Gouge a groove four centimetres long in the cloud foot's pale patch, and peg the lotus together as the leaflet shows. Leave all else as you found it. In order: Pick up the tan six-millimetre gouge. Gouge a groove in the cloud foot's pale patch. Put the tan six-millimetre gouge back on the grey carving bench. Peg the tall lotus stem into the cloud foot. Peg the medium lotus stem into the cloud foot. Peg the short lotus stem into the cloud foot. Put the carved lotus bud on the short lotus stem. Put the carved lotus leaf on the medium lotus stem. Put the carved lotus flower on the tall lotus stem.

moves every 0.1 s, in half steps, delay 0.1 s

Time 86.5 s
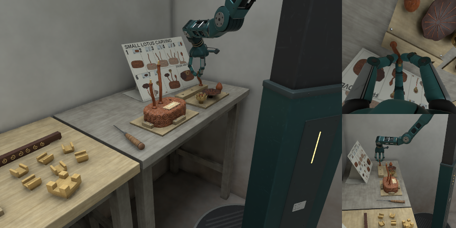C526 R535587560500600500433500426009t500488652i512507652m488507652e554516490

R499470498502500501500
R495464489508500506500
R491462477514502513500
R488468466520516527500
R485478456522530541500
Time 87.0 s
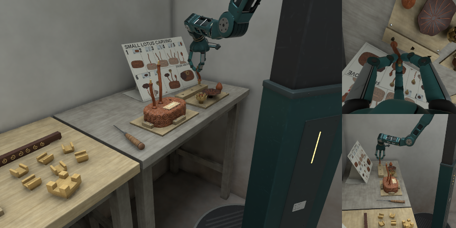C526 R533578556489599511429500429009t500488652i512507652m488507652e559523480

R485482454518540549500
R483484457514546554500
R482488457506552557500
R482488457499554554500
R482488459497554553500
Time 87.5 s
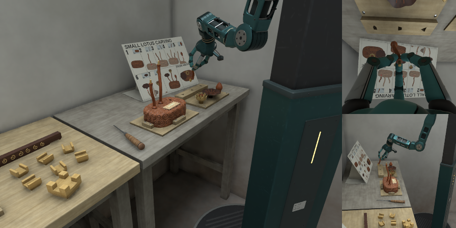C526 R527574544454582534413466465009t500488652i512507652m488507652e570530461

R480490460492554552500
R480492460487556549500
R483490461483556549500
R483490461480556547500
R481492462477558544500
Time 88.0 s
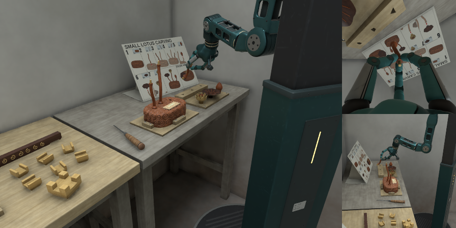C526 R522570534444563554433427515009t500488652i512507652m488507652e576532449

R479492462472558541500
R479490462468558540500
R478492460465558537500
R478492460464556533500
R478492460459556531500
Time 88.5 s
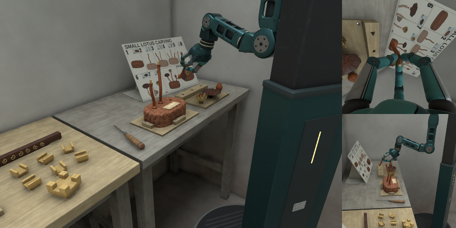C526 R516568523455562564484424563009t500488652i512507652m488507652e578532445

R478492459456556527500
R476492459452556522500
R476492459449554517500
R473494456445552512500
R472496454443550506500
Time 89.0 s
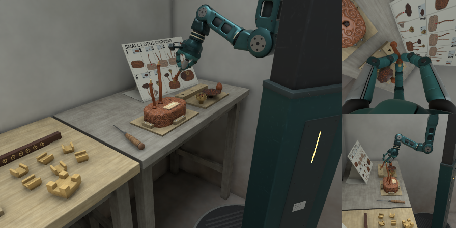C526 R510566510473583549535461585009t500488652i512507652m488507652e574531450

R472502452441548498500
R472506452441542490500
R475510455448532486500
R476514461456522484500
R481520470468510484500
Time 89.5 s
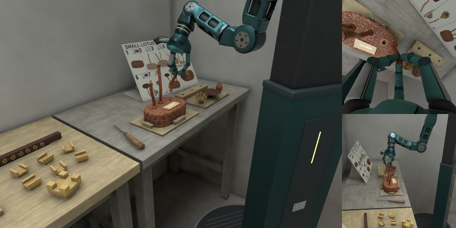C526 R503569497494599509563497578009t500488652i512507652m488507652e563529461

R488520479480502487500
R494512487
R499504496498500499500
hold
hold
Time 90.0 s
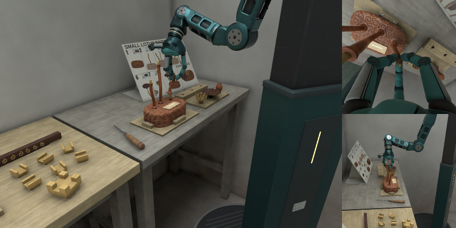C526 R502572493500600500564500577009t500488652i512507652m488507652e560528463

hold
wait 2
R501508498
R501516498
R501518498
R500518500
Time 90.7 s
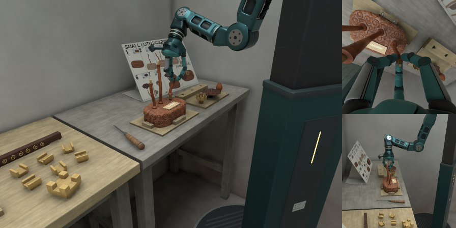C526 R502574493500600500564500577009t500488652i512507652m488507652e560528462

R500518500
R500518500i492497496
R500516500i492497496
R500514500i492497496
R500510500i491497496
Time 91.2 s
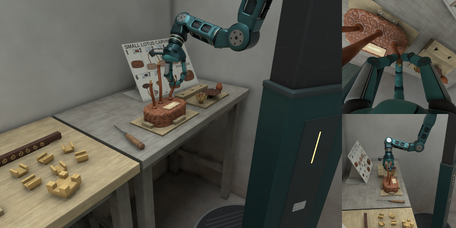C526 R502579493500600500564500577009t500488652i512507652m488507652e561529462

hold
Rt500505498i492497496m509495495
Ri492497496
Ri492497496
Ri492497497
Ri492497497
Ri492497497
Rt500504498i494498497m507497496
Rt500501499i498499499m502499499
R500502500t500499500i501500500m499500500
R500500500t500499500i501501500m499501500
R500498500t500498500i502501500m498501500
R500494500t500497500i502501500m498501500
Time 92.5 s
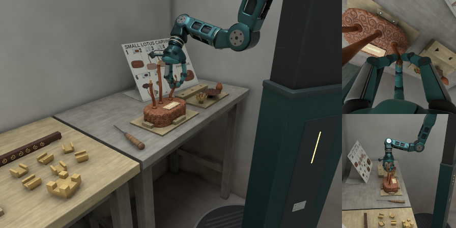C526 R502580493500600500564500577012t500487652i513507652m487508652e561529462

R500492500t500493500i505503500m495503500
R500486500t500488500i510505500m491505500
R500480500t500484500i514508500m487508500
R500474500t500486500i512507500m488507500
R500470500
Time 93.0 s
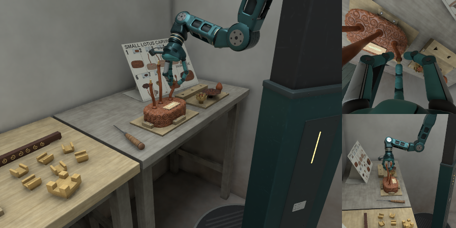C526 R502576493500600500564500577037t500473652i523513652m477513652e561529462

R500470500
R500476500
R500486500
hold
hold
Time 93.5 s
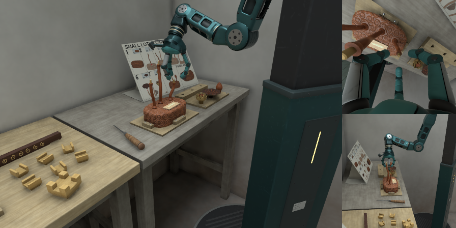C526 R502570493500600500564500577050t500467652i529517652m471517652e560528463

hold
hold
R516490512506506505500t500494500i506503500m495503500
R533482528509516510500t500492500i507504500m494504500
R555488547510530512500
R575502564509540510500
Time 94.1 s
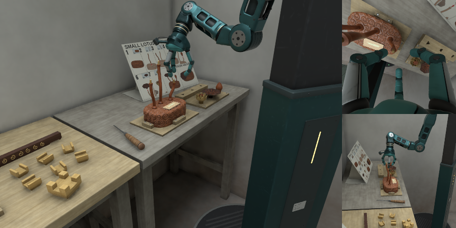C526 R508567499494600505573501569063t500460652i534520652m466520652e566530460

R586516573509548508500
R587526577506552507500
R587534577503554503500
R585540578502552501500
R585544578502550501500
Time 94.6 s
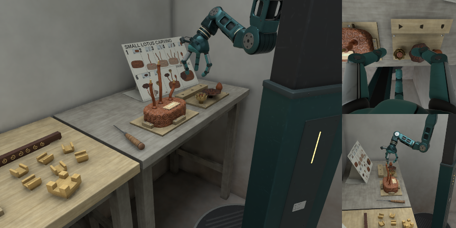C526 R532574520493599513596504527065t500459652i536521652m465520652e574531457

R585548578500548500500
R584550576498544499500
R582552574495540497500
R572550571491534496500
R563546561486526496500
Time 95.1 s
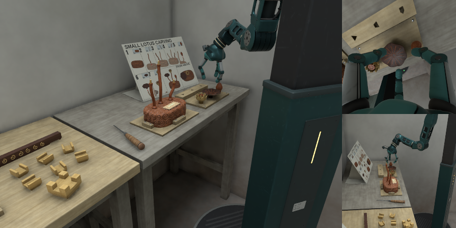C526 R554588540498600509599503488065t500459652i536521652m465520652e576529467

R546536545485518498500
R529524529487510499500
R514512513493504498500
hold
hold
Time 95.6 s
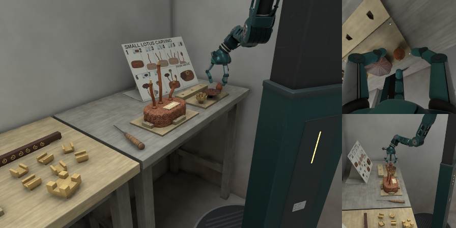C526 R561594547500600500598500479065t500459652i536521652m465520652e578526478

hold
hold
hold
hold
hold
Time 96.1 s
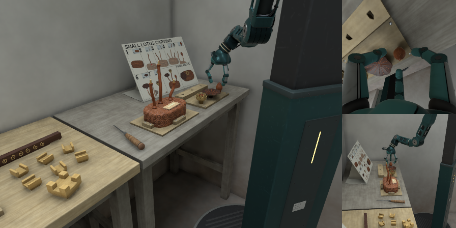C526 R561594547500600500598500479065t500459652i536521652m465520652e578526478

R500516500t500502500i498499500m502499500
R500532500t500504500i496498500m504498500
R501540502t500504500
R501544502t500504500i496498500m504498500
R502538499t500504500i496498500m504498500
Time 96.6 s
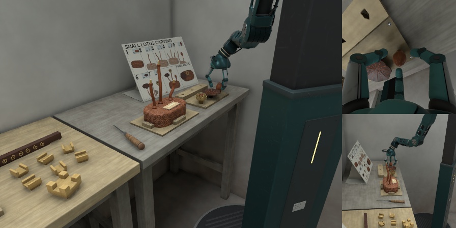C526 R561602547500600500598500479057t500463652i532518652m468518652e578525480

R502526499t500504500i496498500m504498500
R500512500t500504500i496498500m504498500
Rt500504500i496498500m504498500
Rt500504500i496498500m504498500
Rt500504500i496498500m504498500
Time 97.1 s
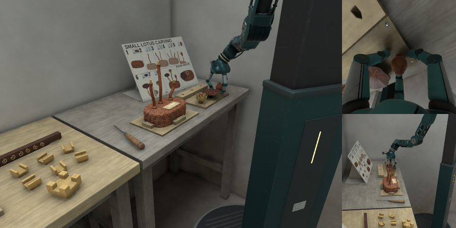C526 R561606547500600500598500479045t500469652i527515652m474515652e578524482

Rt500504500i496498500m504498500
Rt500504500i496498500m504498500
Rt500504500i496498500m504498500
Rt500504500i496498500m504498500
Rt500504500i496498500m504498500
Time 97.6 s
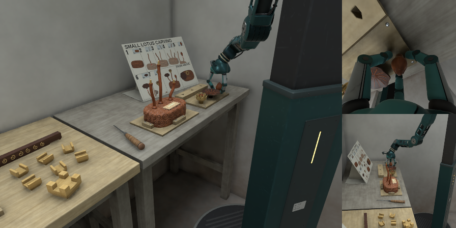C526 R561606547500600500598500479032t500475652i521512652m479512652e578524482

Rt500504500i496498500m504498500
Rt500504500i496498500m504498500
Rt500504500i496498500m504498500
Rt500504500i496498500m504498500
Rt500504500i496497500m504498500
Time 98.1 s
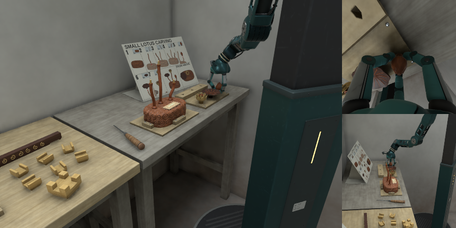C526 R561606547500600500598500479021t500481652i516510653m484509653e578524482

Rt500501500i498499499m502499499
Rt500503499i494496497m506497497
Rt500505497i491495495m508495495
hold
hold
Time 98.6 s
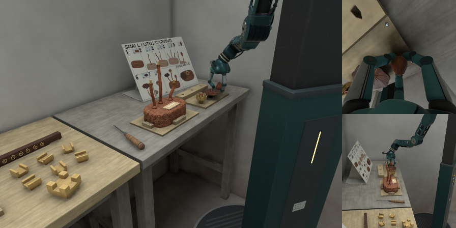C526 R562606547500600500598500479017t500483651i515509652m485508652e578524482

hold
Rm507496497
hold
R498500501
R496500501
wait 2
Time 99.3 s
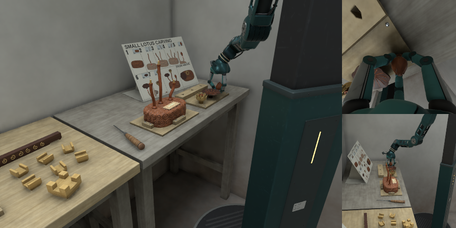C526 R561606547500600500598500479017t500483651i515509652m485508652e578524482

R498484501
R496468499
R489454491
R480446481
R463438465498496501500
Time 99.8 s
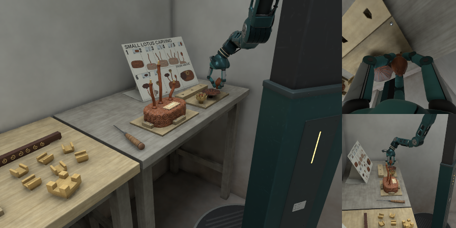C526 R559596545500600501598500479017t500483651i515509652m486508652e577526476

R447432453498494501500
R438434443500494500500
R432440438500492500500
R428446438498492501500
R427450436498492501500
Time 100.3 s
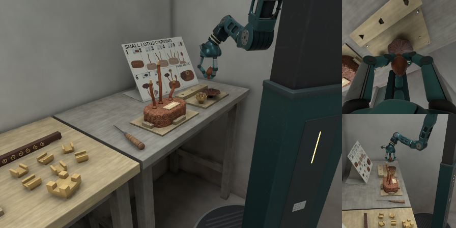C526 R542579530500600500599500485017t500483651i515509652m486508652e574530463

R427456434500490500500
R425460434499490502500
R424462432499490502500
R422466431498490501500
R422472431498492501500
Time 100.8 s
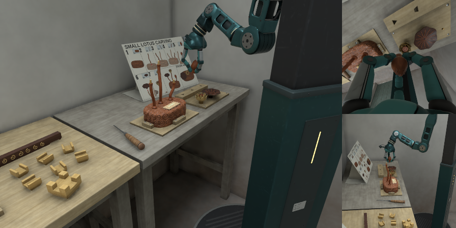C526 R521568511500600500600500495017t500483651i515509652m486508652e571531456

R420480431500494500500
R425492434500494500500
R433500440499494502500
R452510458
R472514475
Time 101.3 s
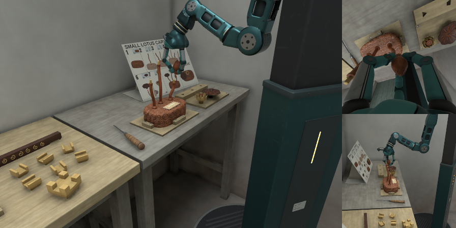C526 R503566494500600500600500500017t500483651i515509652m486508652e568531454

R488510489
R497504497
hold
hold
hold
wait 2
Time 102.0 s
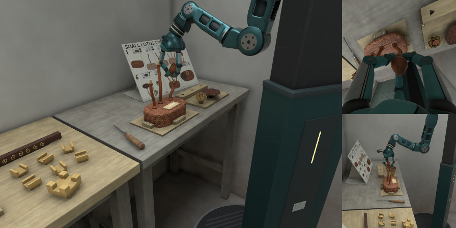C526 R501568493500600500600500500017t500483651i515509652m486508652e568531454

hold
hold
R502500499
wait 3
R500506500503500495500
R500510500505500490500
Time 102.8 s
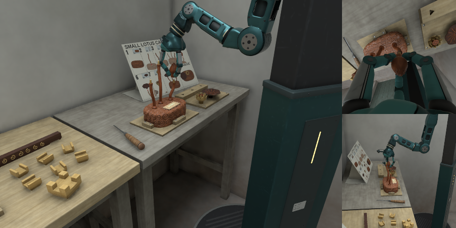C526 R501568493500600500600500500017t500483651i515509652m486508652e568531454

R500512500506500492500
R500516500
R500516500
R502516499
R502514499
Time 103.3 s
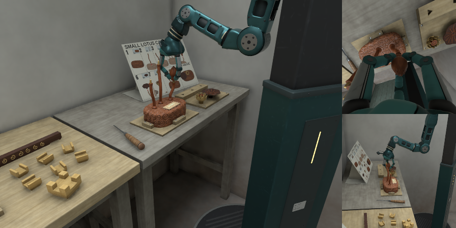C526 R501572493505600503600495500017t500483651i515509652m486508652e568531453

R500512500
R498508501
hold
hold
hold
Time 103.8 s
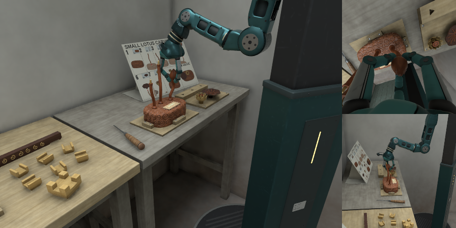C526 R502574493505600503600496500017t500483651i515508652m486508652e568531453

hold
Rt500502499i496498498m504498498
R500502500t500501500i499500500m501500500
Rt500499500i501500500m499501500
R502504499t500498500i502501500m498501500
Rt500497500i502501500m498501500
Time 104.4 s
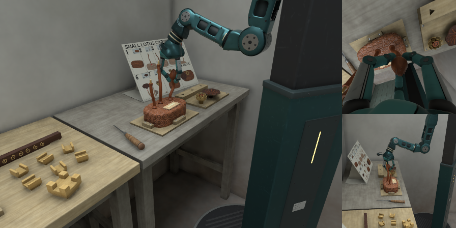C526 R502574493504600503600496500019t500482652i516509652m485509652e569531453

Rt500497500i503502500m498501500
R498498501t500491500i508505500m492505500
R498494501t500486500i512507500m488507500
R500490500m489507500
R500484500t500493500
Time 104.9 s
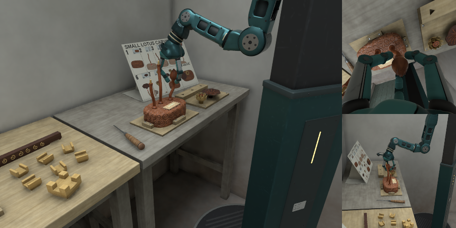C526 R502574493505600503600496500041t500470652i525514652m476514652e568531453

R500476500t500498501i503502500
R500470500
R500466500
R500466500
R500472500
